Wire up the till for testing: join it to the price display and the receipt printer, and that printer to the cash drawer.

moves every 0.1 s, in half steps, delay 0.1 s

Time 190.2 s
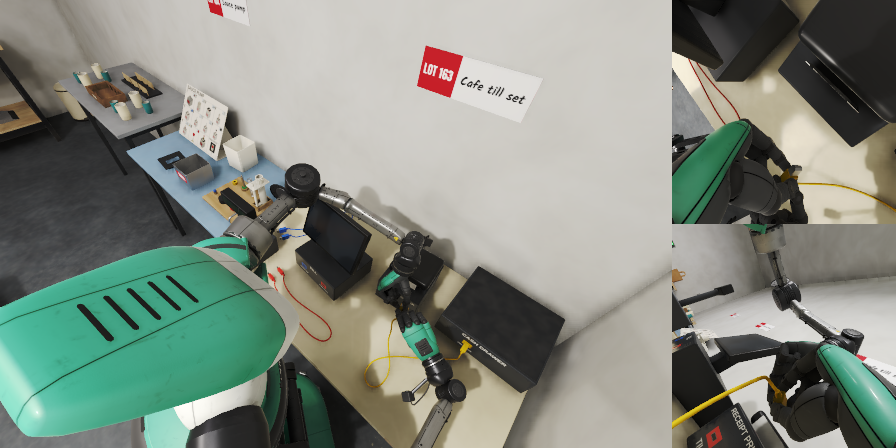C547 R549701352481537591448417523001t515535623i517559624m507544567r490540559l479540554e520694242 L552700358533573441567438460001t515464624i516441625m507455562r490457556l478458551e478629407

Rm500501498r500501498l500501498
R498496501
Rm500501498r499501499
Lt502492498i501509497
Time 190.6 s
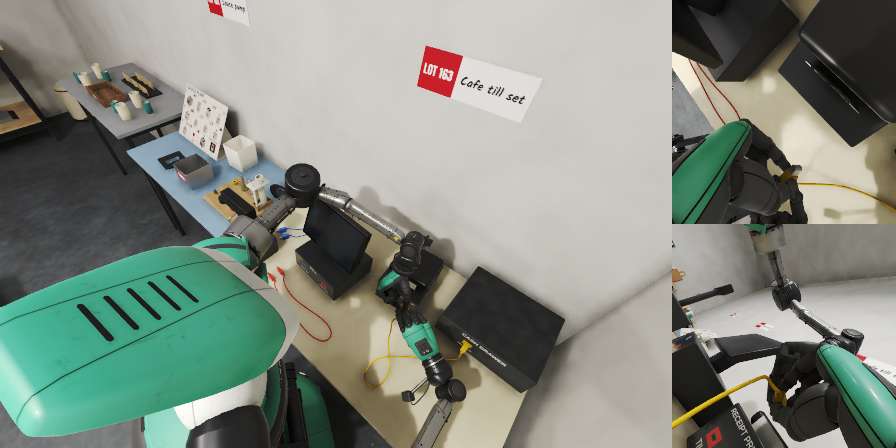C547 R549701352481537591448417523001t516535623i517559624m507545564r490541557l478541552e520694242 L552700358533573441567438460001t515464624i516441625m507455562r490457556l478458551e478629407

R499498498 Lt503490497i502511496
Lt503488497i502513496
Lt502490497i502510496
Lt501497499i501503499
Lt500501500i500499500
Lt500502500i500498500
Lt500502500i499498500
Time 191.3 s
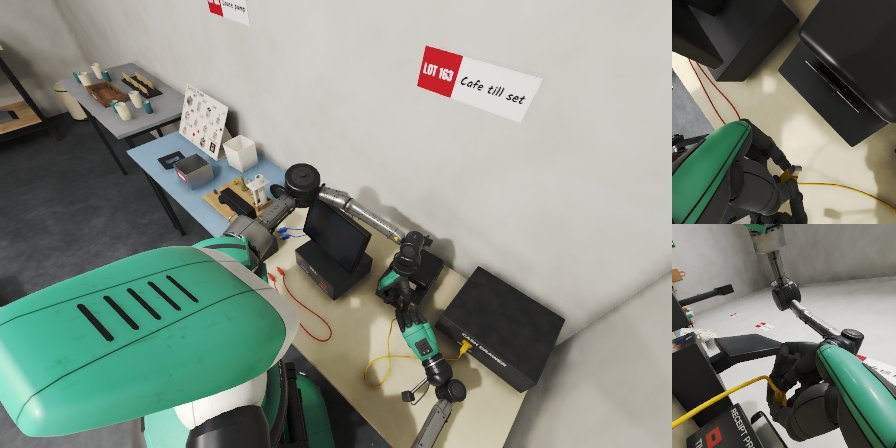C547 R549701352481537591448417523001t516535623i517559624m507545563r490542557l478541551e520694241 L552700358533573441567438460002t515465624i516440625m507455562r490457556l478458551e478629407

Lt500502500i499498500
R500500500 Lt500502500
Lt500502500i500498500m500500502r500501502l500501501
R500498500 L500498500t500504500i500497500m500500504r500501504l501502503
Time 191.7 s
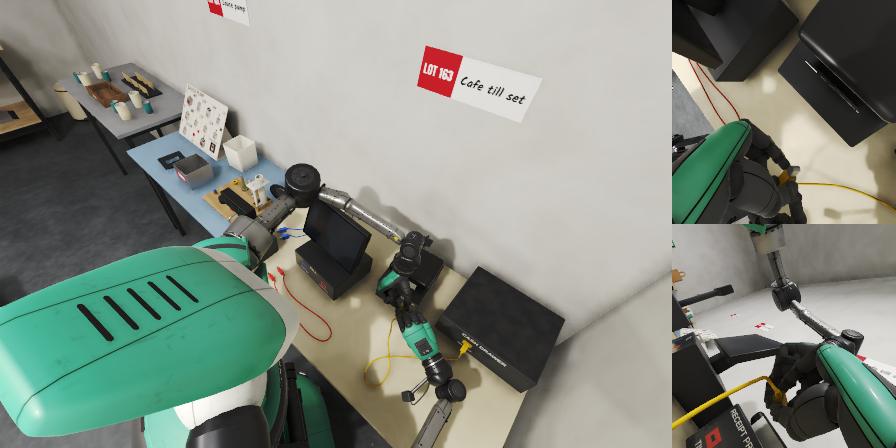C547 R549701352481537591448417523001t515535623i517559624m507545563r490542557l478541551e520694241 L552700358533573441567438460006t515468624i515437625m507455562r490457556l478458551e478629407

R500490500497502495500 L498494504t501506500i500495500m500501508l501503504
R500478500491504487500t505529486r500501499l500501499 L495486511m500501505r500501506l501501505
R501466504484506477500 L493478522507498500500
R500460510477506467500 L495474538514498500500m500500502r500501505l500501503
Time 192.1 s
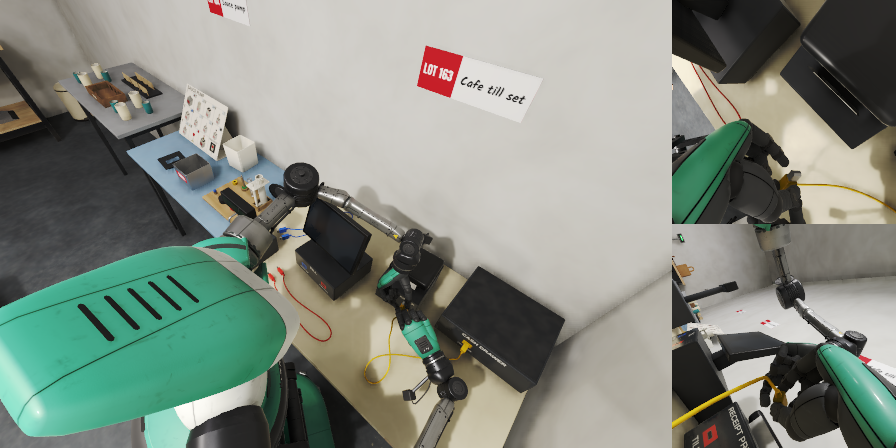C547 R549698352485542589444422528001t516535623i517559624m507545563r490542556l478542551e521693239 L551698360533574441567438460014t515473624i515433625m507456569r490459562l479461556e477629407

R500470517472508456500 L501472558526494499500r500500502l500500502
R500488522469512451500 L511474572538492498500t500499500m500500502r500500502l500500502
R502516523468512450500e540448487 L529480577548488496500m500500502
R500542524468512450500 L547490575551486494500m500500502e534468469
